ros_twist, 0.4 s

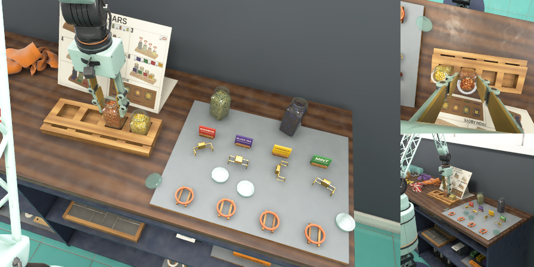R 624 164 928, 0 0 -100, -5 100 0, 57. Base. Camera 50 -271 1656, 60 15 -78, 29 -96 4

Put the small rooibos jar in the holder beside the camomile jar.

twist: {linear: {x: 0.001, y: 0.001, z: -0.047}, angular: {x: 0.00, y: 0.00, z: 0.00}}
gripper: {position: 0.047}
cmd_vel: {linear: {x: 0.000, y: 0.000}, angular: {z: 0.000}}
